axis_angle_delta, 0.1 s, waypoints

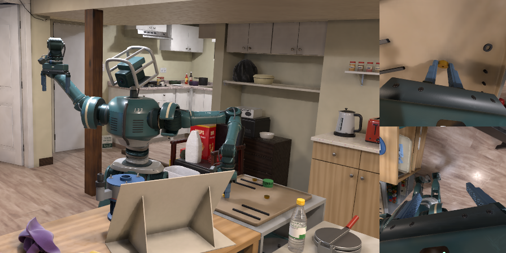R 297 -292 467, 0 0 -100, 0 -100 0, 110. L 244 541 29, 0 0 -100, -83 -55 0, 25. Base. Camera 1947 684 652, -97 -19 -18, -20 98 5

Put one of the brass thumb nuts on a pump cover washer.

right position: 0.0 0.0 0.0
left position: 0.0 0.1 0.0; rotation: 0.82 0.57 0.00 7.6; gripper: 1.5
base: 0.0 0.0 0.0
